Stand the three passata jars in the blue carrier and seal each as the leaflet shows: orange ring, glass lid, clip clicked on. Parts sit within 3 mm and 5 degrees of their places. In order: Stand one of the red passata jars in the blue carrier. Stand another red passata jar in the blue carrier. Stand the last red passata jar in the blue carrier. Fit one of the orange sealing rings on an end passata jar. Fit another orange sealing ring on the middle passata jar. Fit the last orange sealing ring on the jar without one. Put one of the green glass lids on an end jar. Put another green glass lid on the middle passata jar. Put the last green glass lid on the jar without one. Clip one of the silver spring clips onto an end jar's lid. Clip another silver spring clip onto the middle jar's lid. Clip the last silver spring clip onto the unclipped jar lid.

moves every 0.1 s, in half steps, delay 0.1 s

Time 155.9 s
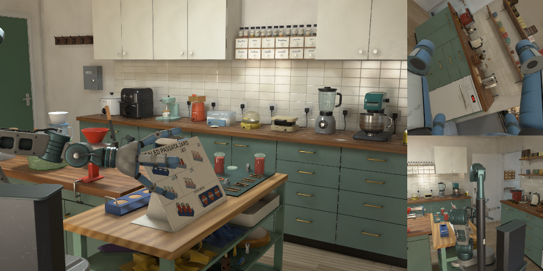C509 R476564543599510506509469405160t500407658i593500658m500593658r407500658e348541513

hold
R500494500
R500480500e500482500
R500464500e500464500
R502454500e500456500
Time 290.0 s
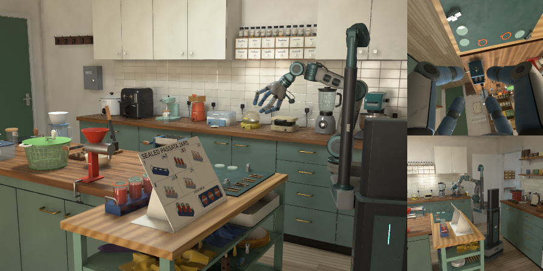C509 R572548785439574528421442481056t500462658i538500658m500538658r463500657e673523736

B540501512
B534501510
B527501508
B520500505
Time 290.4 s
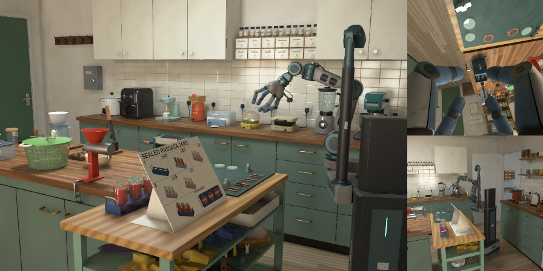C509 R572548797438574526422442478056t500462658i538500658m500538658r463500657e675523753

B512500502
hold
R500500498
hold
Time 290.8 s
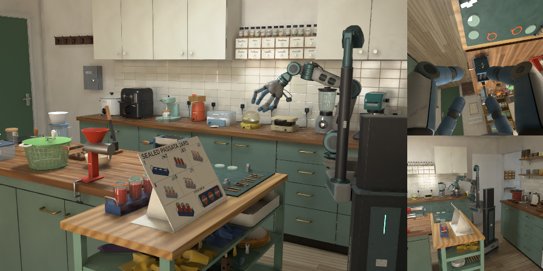C509 R572548803438574525422442478056t500462658i538500658m500538658r463500657e675523759

hold
hold
hold
B501500501
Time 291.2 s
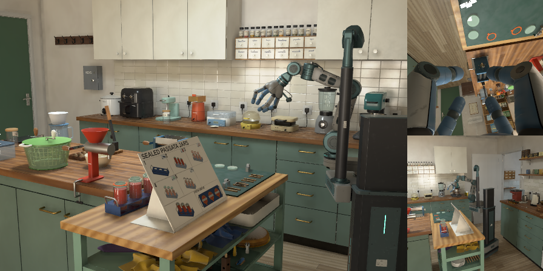C509 R572548803438574525422442477056t500462658i538500658m500538658r463500657e675523759

B507500506
B514500514
B522500523
R500500500 B529501530
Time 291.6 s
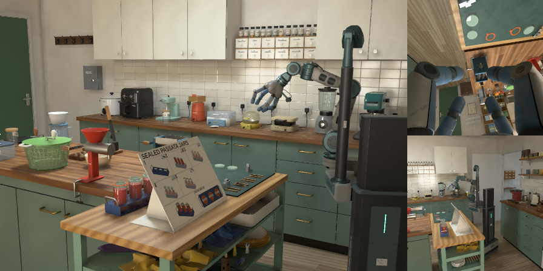C509 R571548802437574524422442476056t500462658i538500658m500538658r463500657e675523761

B536501538
B543502544
R500500502 B549502550
B554503555
